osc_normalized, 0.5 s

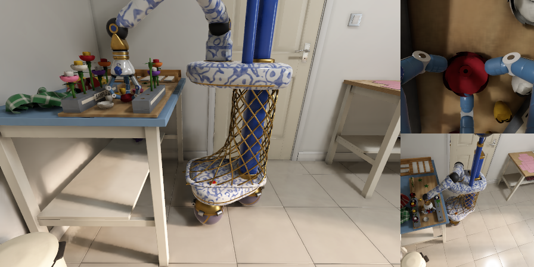R 464 312 832, 0 0 -100, 94 -35 0, 48, tips 0 -34 138, 28 15 133, -26 15 133. Base. Camera 167 1120 1015, -1 -92 -39, -100 1 1

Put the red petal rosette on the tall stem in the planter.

[-0.001, -0.002, 0.570, 0.005, -0.006, 0.145, 0.54, 0.000, 0.000, 0.000, 0.000, 0.000, 0.000, -0.006, 0.001, 0.001, 0.000, 0.000, 0.000]
